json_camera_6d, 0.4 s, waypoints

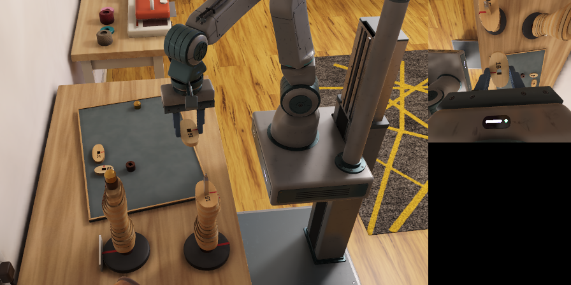R -59 -31 1069, -1 73 68, -97 15 -18, 41. Base. Camera 1014, 1 -74 -67
{"arm": {"position": [-0.059, -0.031, 1.069], "rotation": [0.230, 0.664, -0.712, -0.973, 0.148, -0.176], "gripper": 0.041}, "base": [0.000, 0.000, 0.000]}

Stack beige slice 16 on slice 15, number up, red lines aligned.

{"arm": {"position": [-0.024, 0.001, 1.035], "rotation": [0.224, 0.658, -0.719, -0.975, 0.147, -0.170], "gripper": 0.037}, "base": [0.000, 0.000, 0.000]}
